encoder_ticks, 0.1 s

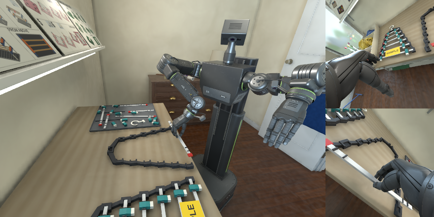R joints 105 2 -121 107 67 -81 135, 454 24 59, -1 -1 -100, 91 -42 -1, 9, tips 13 28 105, 20 49 106, 6 50 106, -8 34 53, -18 33 48. L joints 27 103 -12 119 91 -65 28, 437 402 269, 0 0 -100, -100 0 0, 81, tips 13 10 103, 18 -89 104, 3 -90 105, -11 -90 102, -24 -88 86. Torso joints 690. Base. Camera 948 476 523, -58 -70 -42, -78 63 4
3241,2070,669,3267,2812,1127,3584,9,13,28,105,20,49,106,6,50,106,-8,34,53,-18,33,48,2355,3220,1912,3400,3083,1313,2371,81,13,10,103,18,-89,104,3,-90,105,-11,-90,102,-24,-88,86,690,0,0,2048

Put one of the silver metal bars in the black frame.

3221,2023,657,3217,2826,1132,3614,0,13,33,104,20,47,105,5,48,105,-8,35,53,-18,33,47,2353,3219,1916,3400,3083,1311,2372,81,13,10,103,18,-89,104,3,-90,105,-11,-90,102,-24,-88,86,690,0,0,2048
